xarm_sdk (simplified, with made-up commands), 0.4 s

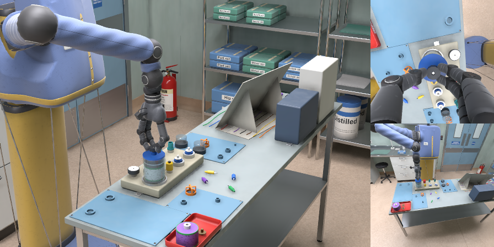R 669 -217 145, 0 0 -100, -96 26 0, 21, tips 0 -22 176, 15 21 178, -15 21 177. Base. Camera 1766 -1876 1052, -46 80 -38, 87 50 0
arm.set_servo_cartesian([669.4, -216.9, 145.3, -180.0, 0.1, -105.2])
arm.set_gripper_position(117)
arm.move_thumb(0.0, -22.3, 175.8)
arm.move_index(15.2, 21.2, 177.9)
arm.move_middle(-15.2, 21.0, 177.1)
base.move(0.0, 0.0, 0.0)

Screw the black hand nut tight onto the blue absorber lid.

arm.set_servo_cartesian([667.5, -218.1, 145.8, -180.1, 0.1, -149.4])
arm.set_gripper_position(36)
arm.move_thumb(0.0, 3.7, 163.4)
arm.move_index(15.2, -0.8, 169.7)
arm.move_middle(-15.2, 2.1, 169.7)
base.move(0.0, 0.1, 0.0)
